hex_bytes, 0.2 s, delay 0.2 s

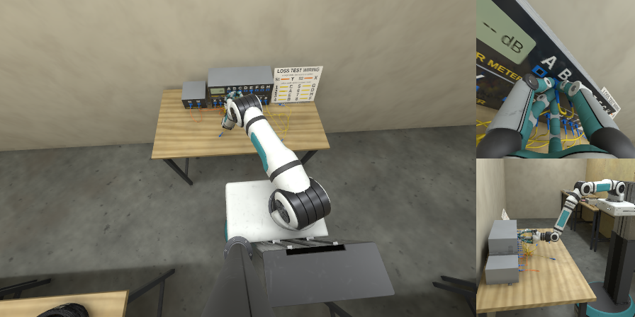R -23 801 846, 15 3 99, 98 13 -15, 33, tips 0 -17 147, 10 2 147, 17 22 141, -18 22 141, -8 2 146. Base. Camera 950, 0 91 41, 100 0 0

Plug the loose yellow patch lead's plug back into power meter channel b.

800800800800800800CA6800800800800800800800800800800800800800800800800800800
